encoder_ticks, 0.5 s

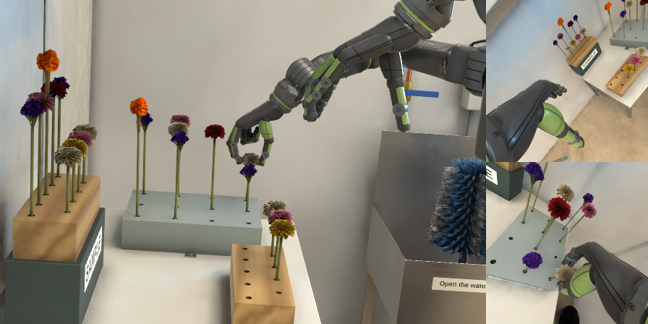R joints 96 76 -107 108 -124 58 -114, 496 -405 167, 0 3 -100, 93 -36 -2, 35, tips 15 22 124, 23 71 125, 6 73 125, -10 41 61, -22 40 55. L joints 101 59 -66 81 94 -87 -5, 532 335 427, 0 0 -100, -87 50 0, 96, tips 15 12 123, 21 -106 124, 4 -106 125, -13 -107 122, -28 -104 102. Torso joints 438. Base. Camera 906 1318 631, -21 -94 -26, -98 20 8
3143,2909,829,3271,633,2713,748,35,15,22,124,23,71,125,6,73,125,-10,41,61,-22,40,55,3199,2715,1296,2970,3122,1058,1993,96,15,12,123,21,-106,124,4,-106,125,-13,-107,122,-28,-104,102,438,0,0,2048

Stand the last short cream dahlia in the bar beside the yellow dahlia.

3215,2919,894,3292,718,2822,685,34,15,23,124,23,72,125,6,72,124,-10,41,63,-21,40,56,3199,2714,1296,2969,3122,1058,1993,96,15,12,123,21,-106,124,4,-106,125,-13,-107,122,-28,-104,102,438,0,0,2048
